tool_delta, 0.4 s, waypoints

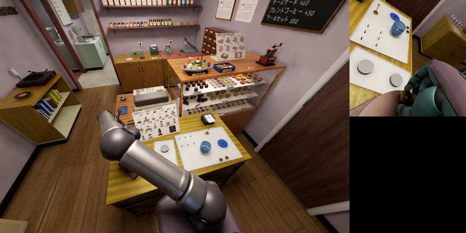R -264 656 463, 0 100 0, 100 0 -5, 15, tips 14 26 124, 15 66 125, 7 45 62, -10 43 56, -22 42 51. Base. Camera 979, 0 70 72, 100 0 0

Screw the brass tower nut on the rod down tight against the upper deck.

R499500497500500423506t501496500i500504500m500498507r500498504l500498504 B500500500
